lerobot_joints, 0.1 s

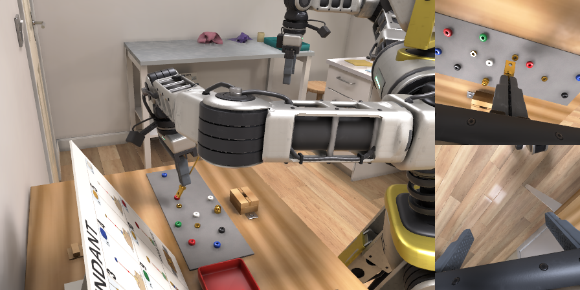R joints 1 107 14 124 112 -93 37, 308 -349 207, 0 0 -100, 0 100 0, 110. L joints 93 29 -98 83 104 -85 -87, 470 109 80, -16 -8 -98, 63 -77 -4, 1. Torso joints 410. Base. Camera 230 778 506, 22 -87 -44, -96 -26 4
{"right_j1.pos": 1.4, "right_j2.pos": 106.7, "right_j3.pos": 14.0, "right_j4.pos": 124.4, "right_j5.pos": 112.5, "right_j6.pos": -92.7, "right_j7.pos": 36.8, "right_grip.pos": 100, "left_j1.pos": 93.0, "left_j2.pos": 28.5, "left_j3.pos": -98.1, "left_j4.pos": 83.2, "left_j5.pos": 104.0, "left_j6.pos": -85.5, "left_j7.pos": -87.3, "left_grip.pos": 1, "t1.pos": 409.9, "forward.pos": 0.0, "left.pos": 0.0, "turn_left.pos": 0.0}

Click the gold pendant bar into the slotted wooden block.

{"right_j1.pos": 1.4, "right_j2.pos": 106.7, "right_j3.pos": 14.0, "right_j4.pos": 124.4, "right_j5.pos": 112.5, "right_j6.pos": -92.8, "right_j7.pos": 36.8, "right_grip.pos": 100, "left_j1.pos": 90.1, "left_j2.pos": 31.8, "left_j3.pos": -94.8, "left_j4.pos": 86.1, "left_j5.pos": 114.6, "left_j6.pos": -85.8, "left_j7.pos": -89.0, "left_grip.pos": 0, "t1.pos": 409.7, "forward.pos": 0.0, "left.pos": 0.0, "turn_left.pos": 0.0}
